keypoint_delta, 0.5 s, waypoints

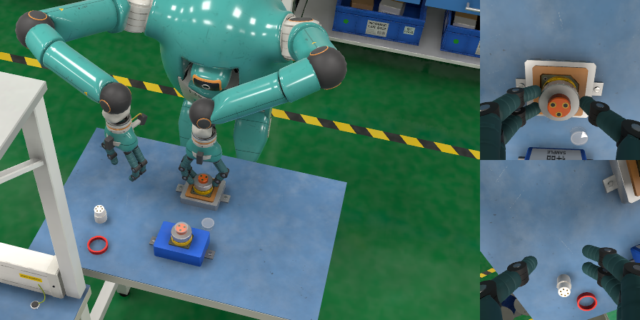R -238 1356 1198, 1 100 1, 79 0 -61, 54, tips 0 -36 146, 12 35 147, -12 35 147. L -41 1402 1202, -1 100 0, 97 1 -26, 45, tips 0 32 145, 12 -31 147, -12 -30 147. Base. Camera 2263, 3 74 67, 100 -4 0

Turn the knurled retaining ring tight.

R500500500497500503504500497t500500500i500500500m500500500 L500500500481500502520500498t500479494i500516496m500516496 B500500500
